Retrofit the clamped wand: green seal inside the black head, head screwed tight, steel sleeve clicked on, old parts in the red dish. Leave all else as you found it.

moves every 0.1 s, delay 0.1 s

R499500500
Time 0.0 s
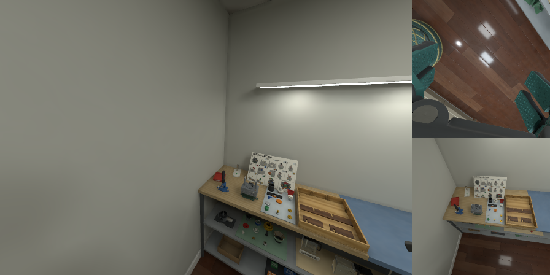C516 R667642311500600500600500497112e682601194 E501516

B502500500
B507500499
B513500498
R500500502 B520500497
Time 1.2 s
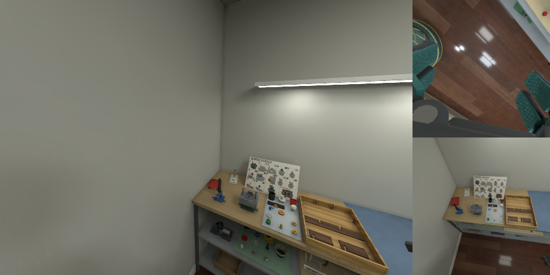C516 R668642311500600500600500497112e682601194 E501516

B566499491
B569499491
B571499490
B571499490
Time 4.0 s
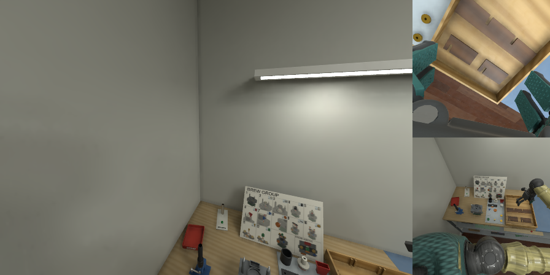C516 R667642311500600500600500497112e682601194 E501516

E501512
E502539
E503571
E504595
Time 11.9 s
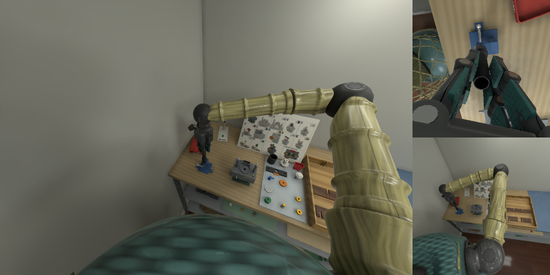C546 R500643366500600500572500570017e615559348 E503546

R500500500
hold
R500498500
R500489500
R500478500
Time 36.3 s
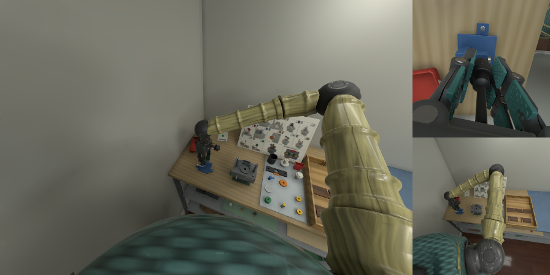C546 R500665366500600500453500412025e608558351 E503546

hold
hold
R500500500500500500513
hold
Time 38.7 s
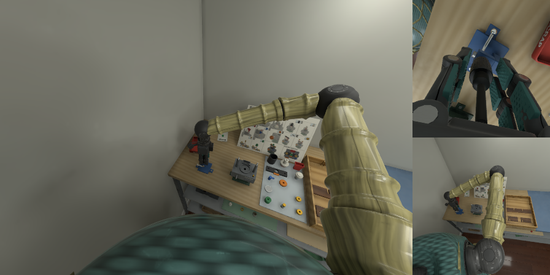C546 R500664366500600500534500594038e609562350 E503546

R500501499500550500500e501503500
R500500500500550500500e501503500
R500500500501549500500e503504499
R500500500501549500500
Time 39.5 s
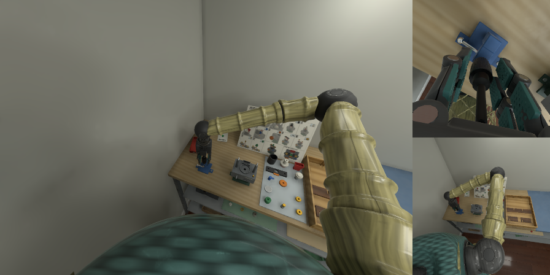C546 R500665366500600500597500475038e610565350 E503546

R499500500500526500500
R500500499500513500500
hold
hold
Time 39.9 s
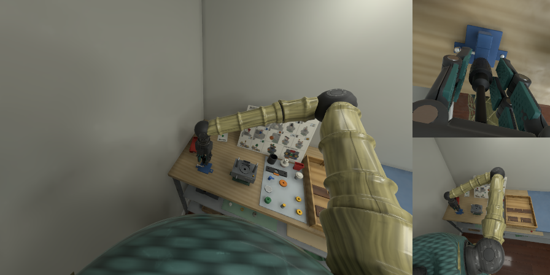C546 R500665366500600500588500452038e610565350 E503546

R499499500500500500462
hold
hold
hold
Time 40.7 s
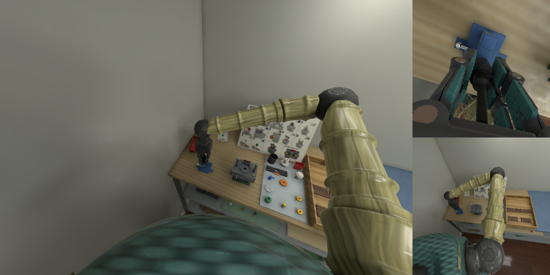C546 R500664366500600500599500487025e610564350 E503546

R500498500500450500500e500497500
R500497500500450500500e499496500
R500497500500450500500e499495500
R500497500500451500500e499495500
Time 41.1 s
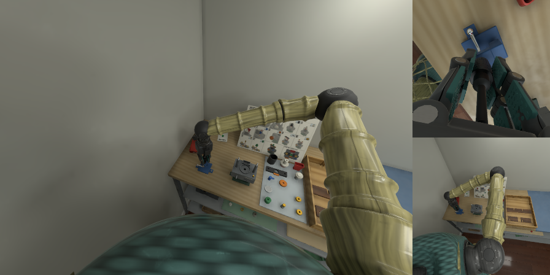C546 R500665366500600500581500559025e610563350 E503546

R500497500500450500500e499496500
R500497500500450500500e501496499
R500497500500450500500e498496500
R500497500500450499500e500496500
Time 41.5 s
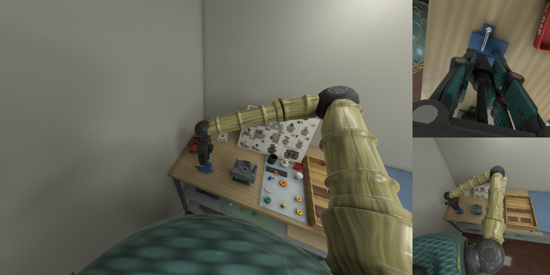C546 R500664366500600500519500598025e610562350 E503546

R500497500500450499500e500496500
R500497500500450500500e498497500
R500497500500450499500e500495500
R500497500500451499500
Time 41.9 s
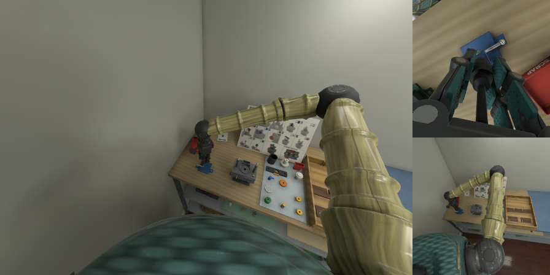C546 R500665366500600500446500584025e609561350 E503546

R500497500500450499500e499496500
R500497500500450499500
R500497500500450499500e500496500
R500497500500450499500e501499500
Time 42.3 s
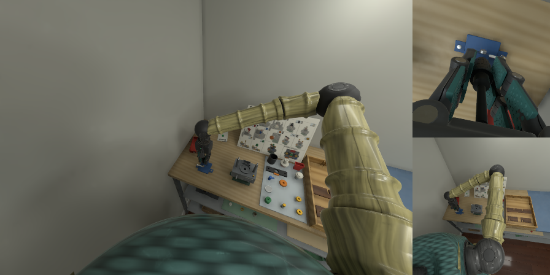C546 R500664366500600500403500525025e609560350 E503546

R500497500500450499500
R500497500500450499500e499494500
R500497500500450499500e500497500
R500497500500450499500
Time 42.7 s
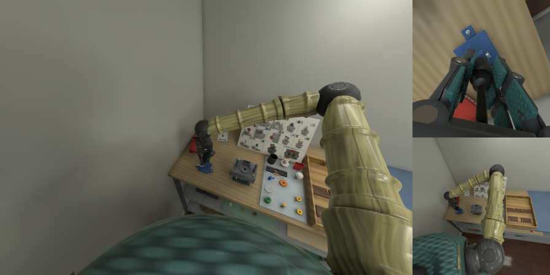C546 R500664366500600500412499452025e609559350 E503546

R500497500500450499500e500494500
R500497500501455500500
R500498499500473500500e499499500
R500500499
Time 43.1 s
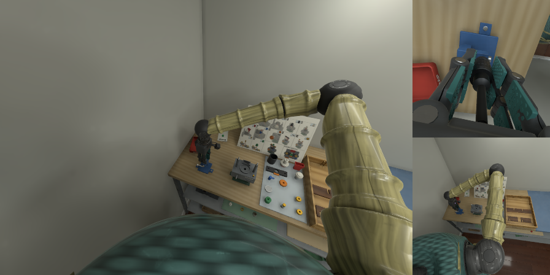C546 R500663366500600500456500410025e608558351 E503546

hold
hold
R500493499
R500486500
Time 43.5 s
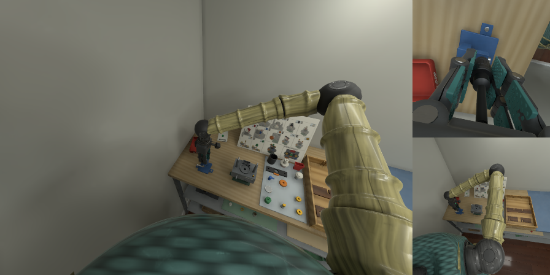C546 R500663366500600500457500410025e609557350 E503546

R501480501500502500500e503491497
R504479502500504500500e507490495
R513488506500506500500e513495493
R522501510500508500500e516500492
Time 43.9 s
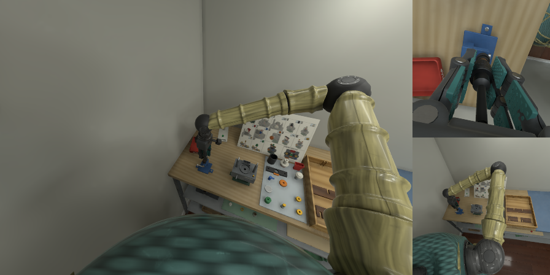C546 R503655368500600500452500412025e612554348 E503546

R529513514500512500500e520507491
R532521517500515500500e521512491
R531526517500516500500e519515492
R529528515501517499500e517517493
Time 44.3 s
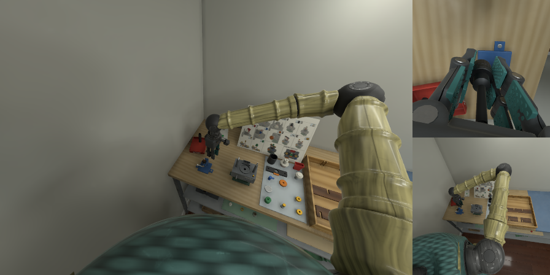C546 R516664374499600499435499424025e621558344 E503546

R528531514501517499500
R526534513500515500500
R518533509500511500500e508517497
R510531505501508500500e502518500
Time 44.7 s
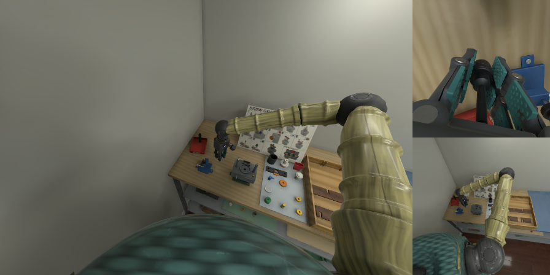C546 R526678380500600499420499441025e626567342 E503546

R503524502e498513502
R500516500e497511502
R499510499
R500508499500500500500
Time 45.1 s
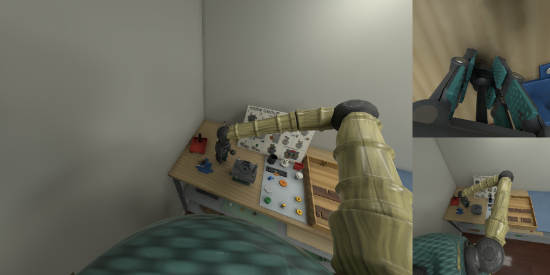C546 R528686380500600500418500443025e625571343 E503546

hold
hold
R499501500500500500519
hold
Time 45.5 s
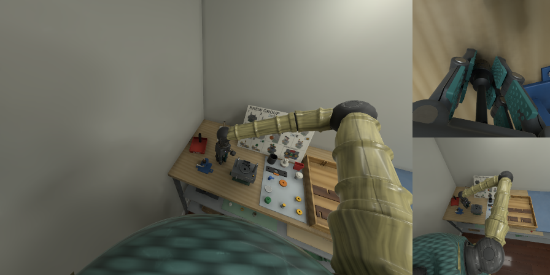C546 R527687380500600500417500443028e625571343 E503546

hold
hold
hold
hold
R500490500
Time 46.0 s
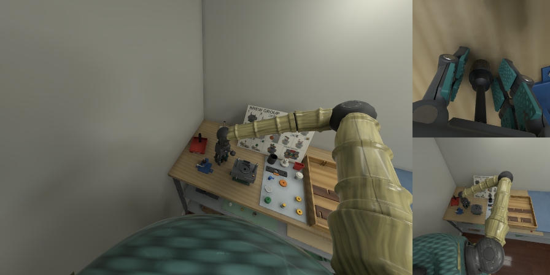C546 R527687380500600500418500443044e625571343 E503546

R500479500
R500466499e506482495
R499458499500500500486e509479493
R499456500500502500500e508478493
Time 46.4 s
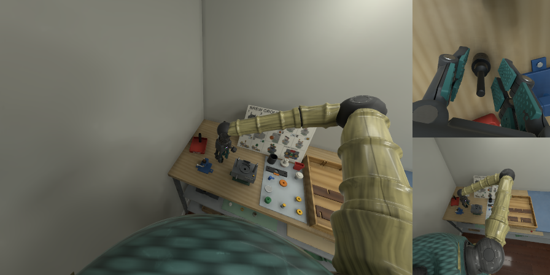C546 R527674380500600501418500443040e628564341 E503546

R498459499499504499500e504478495
R490467495499506499500e498482499
R479475490500508500500e490485504
R468482484500510500500e481489510
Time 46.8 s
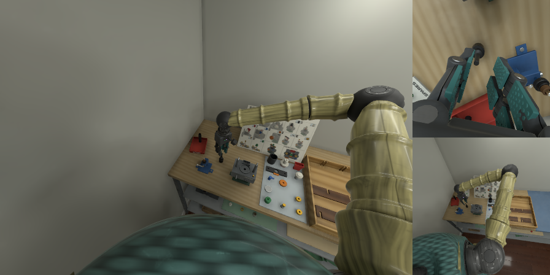C546 R524660379500600500414500449030e628557340 E503546

R460487480500511500500e472492515
R457492479500511500500e470494516
R460498480500510500500e469499516
R469505484499508500500e475503513
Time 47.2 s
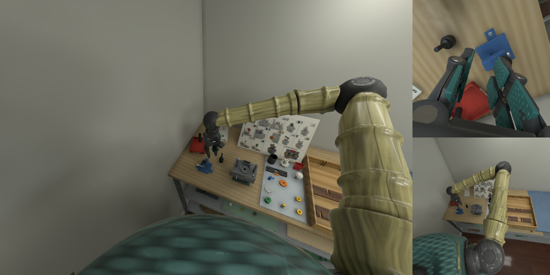C546 R506655369500600500406501466030e615553347 E503546

R479512489500505500500e482507510
R489517494500503501500
R496517498
R500514500
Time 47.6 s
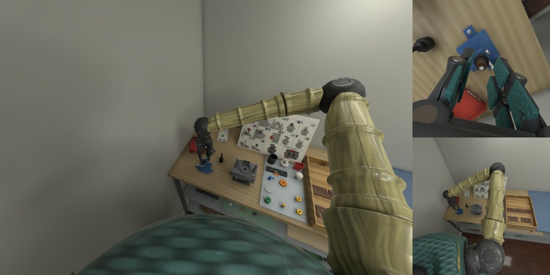C546 R500662366500600500404500471030e609557350 E503546

R501510500500500500500
hold
hold
hold
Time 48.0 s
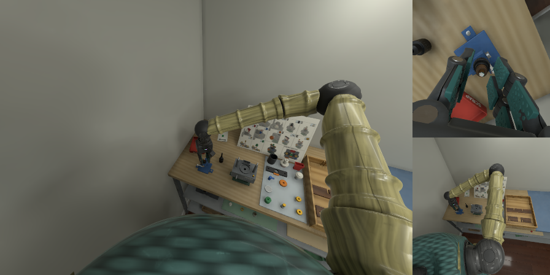C546 R500664366500600500404500471030e608558350 E503546

hold
R499500500500500500470
hold
hold
hold
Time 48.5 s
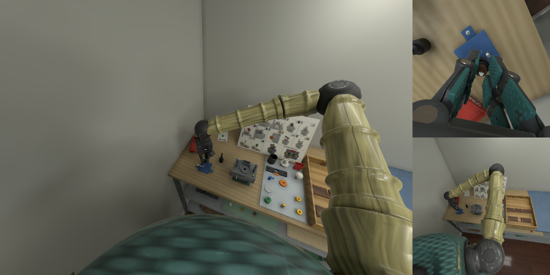C546 R500664366500600500404500471009e608558351 E503546

hold
hold
hold
hold
R500492500
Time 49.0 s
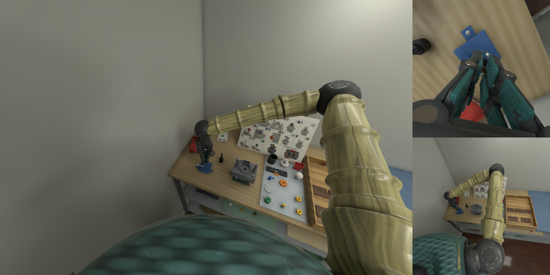C546 R500664366500600500404500471009e608558351 E503546

R500484500e502494498
R499479502500501500500e504491497
R498480507500502500500e501490498
R495488520500503500500e495494501
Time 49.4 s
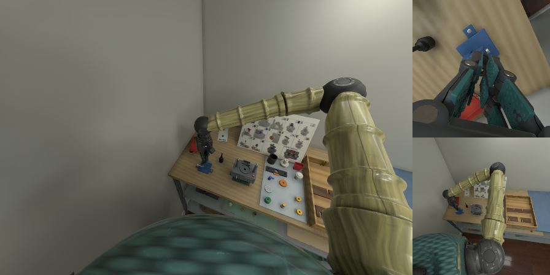C546 R500656368500600500404500472009e609554350 E503546

R492499533500505500500e489503505
R489509542500507500500e482511509
R488515546500509500500e477514511
R488520547501509500500e476518511
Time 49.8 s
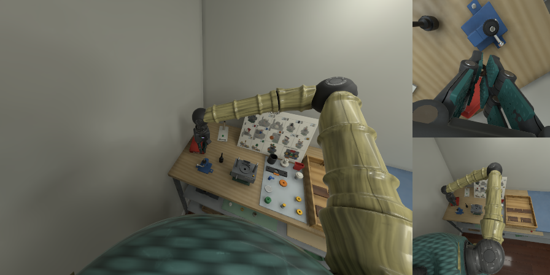C546 R496659385500600499402500482009e602558353 E503546

R488523545501509500500e477520510
R489526543501509500500e475523510
R490528539502508500500e477521508
R492527531502506500500e481521506
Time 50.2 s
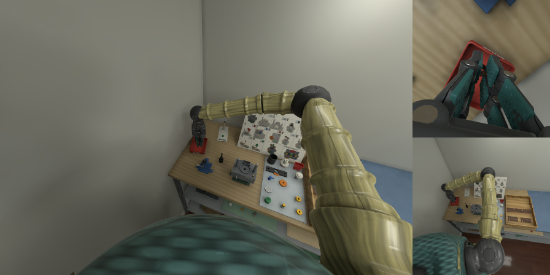C546 R491670403500600499400500495009e591567357 E503546

R494523522501505500500e485516504
R497517512e490510504
R498512505501501500500e496507502
R499505502
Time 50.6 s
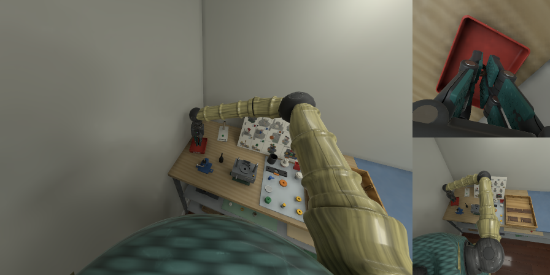C546 R489678410500600500400500500009e586573359 E503546

R500502500
hold
hold
R500506500
R500513500
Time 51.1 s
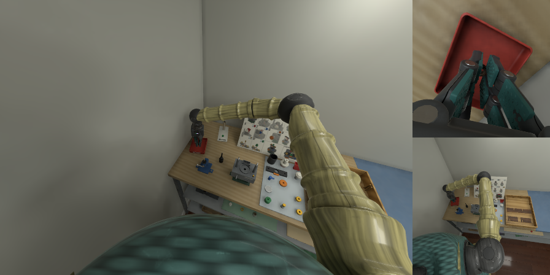C546 R489679410500600500400500500009e586574359 E503546

R499516499
R499513500
R500509500
R500506499e500506500
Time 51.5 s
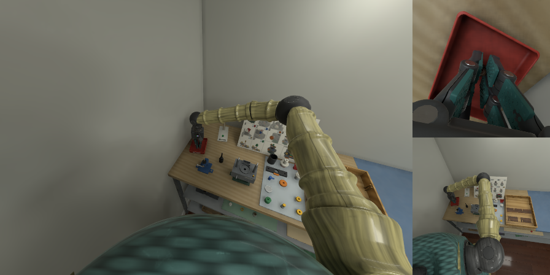C546 R489685410500600500400500500009e584576359 E503546

R500503499e503506499
Re500502500
hold
hold
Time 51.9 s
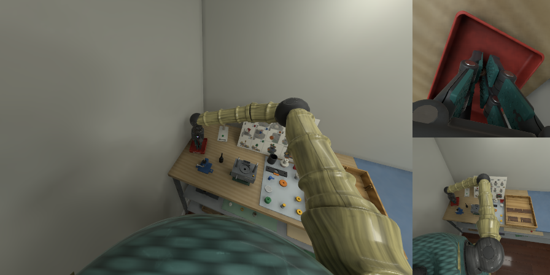C546 R489687410500600500400500500009e584578359 E503546

R499501500500500500515
hold
hold
hold
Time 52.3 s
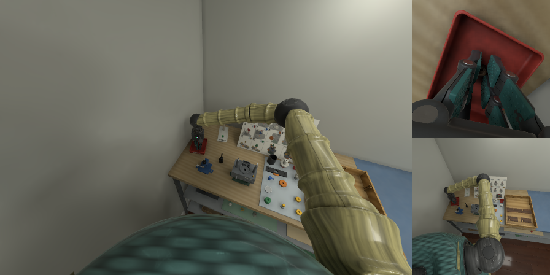C546 R489687410500600500400500500024e584579359 E503546

R500499499
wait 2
R500500500
hold
R500498500
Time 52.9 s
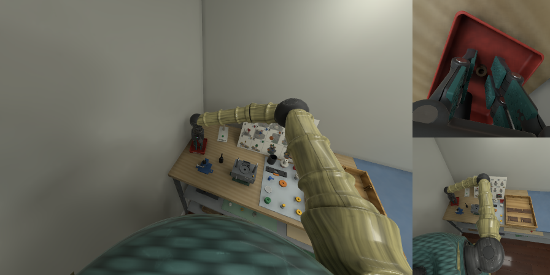C546 R489687410500600500400500500024e584579359 E503546

R500489500
R501479499500501500512
R508474497500502500500e513484497
R518473496500504500500e523483494
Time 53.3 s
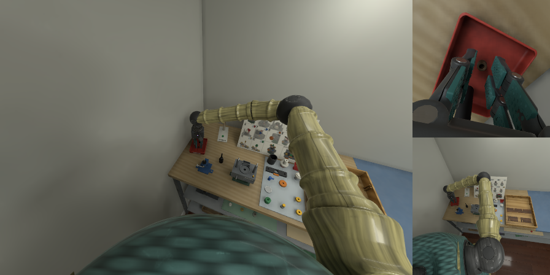C546 R491679410500600500400500502036e587573358 E503546

R533476502500507500500e532485491
R544480511500509500500e536488489
R546486521499511500500e530493490
R543492529499512500500e520497493
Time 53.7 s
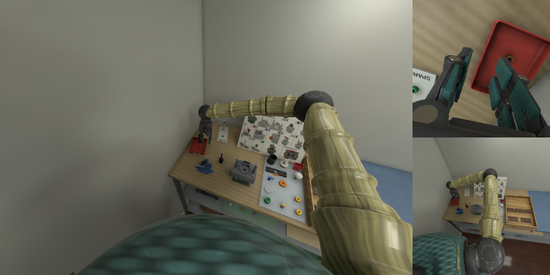C546 R507671414500600500401500515036e600569355 E503546

R540496535500512500500e516502494
R539498537500512500500e511504496
R539503535500511500500e506505498
R538507533501510500500e506508498
